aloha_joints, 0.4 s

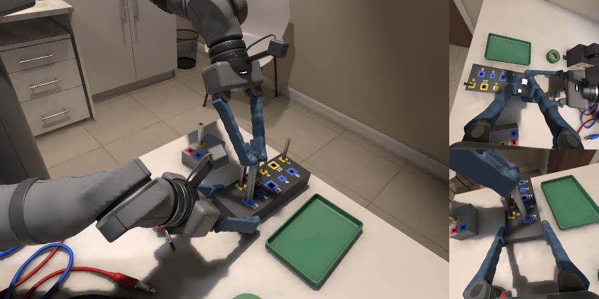R joints 35 22 -30 79 86 -72 158, 669 -88 25, 39 66 -64, 86 -51 0, 80. L joints 63 17 -65 82 -148 74 9, 685 -47 122, 45 -43 -78, -51 -84 17, 9. Camera 735 -448 465, -19 75 -64, 95 30 7
[1.107, 0.293, -1.139, 1.424, -2.581, 1.300, 0.157, 0.07, 0.612, 0.389, -0.530, 1.376, 1.495, -1.249, 2.764, 0.64]

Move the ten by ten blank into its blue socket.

[1.176, 0.249, -1.204, 1.373, -2.597, 1.377, 0.152, 0.00, 0.612, 0.388, -0.530, 1.376, 1.494, -1.249, 2.765, 0.57]
